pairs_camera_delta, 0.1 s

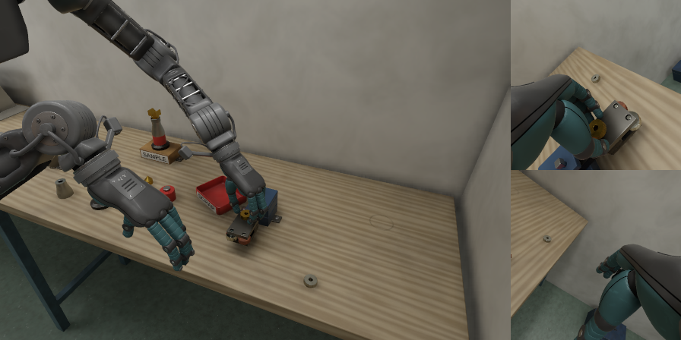R -161 116 540, 1 83 56, 92 22 -34, 96, tips 15 -12 123, 21 106 124, 4 106 125, -13 107 122. L -25 101 776, 1 83 56, -78 -34 52, 33, tips 15 -23 124, 24 -71 126, 6 -70 126, -10 -41 66. Base. Camera 597, -1 -83 -56

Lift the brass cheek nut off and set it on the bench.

R: position x=+0 y=+0 z=-1 rotation rx=-0.1 ry=+0.0 rz=+0.0 | L: position x=+0 y=+0 z=+1 rotation rx=-0.3 ry=+18.7 rz=+12.6 grip=+1 thumb thumb_x=+0 thumb_y=+0 thumb_z=+0 index index_x=+0 index_y=-1 index_z=+0 middle middle_x=+0 middle_y=+0 middle_z=+0 ring ring_x=+0 ring_y=+0 ring_z=+0 | base forward=+0 left=+0 turn_left=+0.0
